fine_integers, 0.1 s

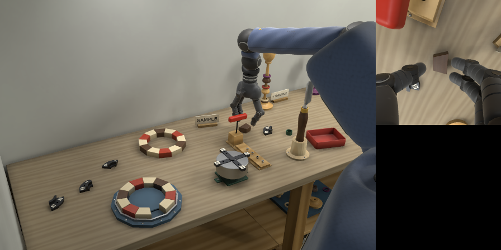R 771 -789 883, 0 0 -100, 100 -7 0, 44, tips 0 -34 176, 15 32 178, -15 32 178. Base. Camera -27 530 1717, 57 -66 -49, -76 -65 0
77110,-78883,88350,-22910,-21463,-5,4366,0,-3408,17643,1517,3215,17774,-1517,3201,17779,0,0,0

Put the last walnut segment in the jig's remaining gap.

77449,-78990,86957,-22676,-21811,-53,4383,0,-3331,17635,1517,3187,17769,-1517,3211,17773,7,5,4
